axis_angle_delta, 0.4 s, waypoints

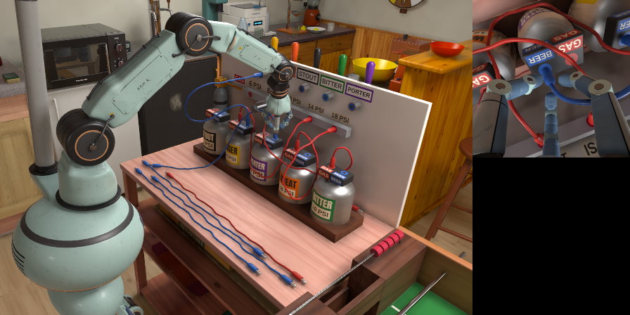R 663 -10 253, 23 21 -95, 68 67 31, 26, tips 0 -21 146, 18 10 146, -18 10 147. Base. Camera -305 -945 844, 57 67 -47, 78 -63 3

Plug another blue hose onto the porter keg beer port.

position: 0.0 0.0 -0.1; rotation: 0.83 0.52 0.19 0.2; gripper: 2.1; thumb: 0.0 0.4 0.0; index: -0.4 -0.2 0.0; middle: 0.4 -0.2 0.0
